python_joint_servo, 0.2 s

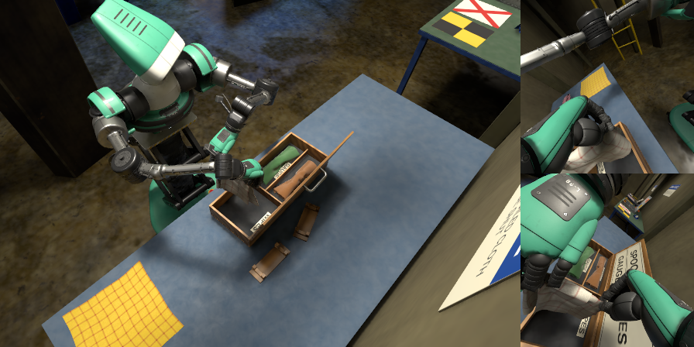R joints 103 17 -73 56 111 -83 -46, 580 1 1094, -1 0 -100, 3 100 0, 0, tips 17 42 125, 22 53 126, 5 45 124, -12 47 121, -28 49 109. L joints 85 29 -52 101 98 -88 -17, 433 -5 1094, -4 0 -100, -3 100 0, 0, tips 12 -59 117, 20 -51 122, 3 -65 124, -12 -58 121, -27 -60 109. Torso joints 238. Base. Camera 1064 -425 2069, -40 40 -82, 69 73 2
right.servo_j([1.795, 0.293, -1.278, 0.982, 1.945, -1.453, -0.804])
right.gripper.move(0.000)
right.move_thumb(0.017, 0.042, 0.125)
right.move_index(0.022, 0.053, 0.126)
right.move_middle(0.005, 0.045, 0.124)
right.move_ring(-0.012, 0.047, 0.121)
right.move_little(-0.028, 0.049, 0.109)
left.servo_j([1.478, 0.508, -0.910, 1.761, 1.713, -1.537, -0.300])
left.gripper.move(0.000)
left.move_thumb(0.012, -0.059, 0.117)
left.move_index(0.020, -0.051, 0.122)
left.move_middle(0.003, -0.065, 0.124)
left.move_ring(-0.012, -0.058, 0.121)
left.move_little(-0.027, -0.060, 0.109)
torso.move(0.238)
base.move(0.000, 0.000, 0.000)

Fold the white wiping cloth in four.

right.servo_j([1.793, 0.297, -1.274, 0.967, 1.947, -1.464, -0.824])
right.move_thumb(0.021, 0.082, 0.101)
right.move_index(0.018, 0.027, 0.114)
right.move_middle(0.005, 0.038, 0.118)
right.move_little(-0.027, 0.049, 0.109)
left.servo_j([1.484, 0.489, -0.919, 1.744, 1.703, -1.532, -0.296])
left.move_thumb(0.020, -0.077, 0.105)
left.move_index(0.020, -0.040, 0.117)
left.move_middle(0.004, -0.056, 0.121)
